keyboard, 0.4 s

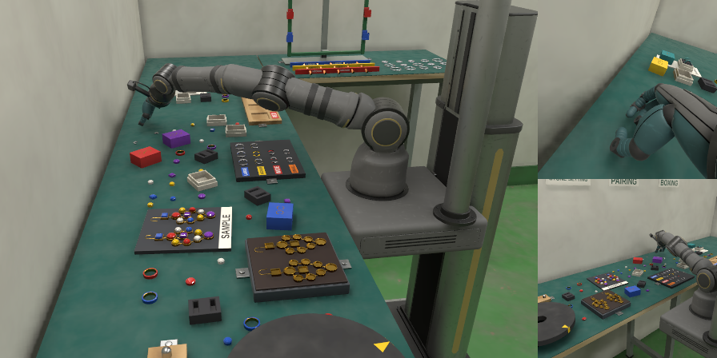R -373 491 1354, -50 87 -3, -7 0 100, 11, tips 14 23 91, 14 56 92, 6 37 63. Base. Camera 504, 0 45 90, 100 0 0

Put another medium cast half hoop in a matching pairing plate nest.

> d10 s37 e2 l3
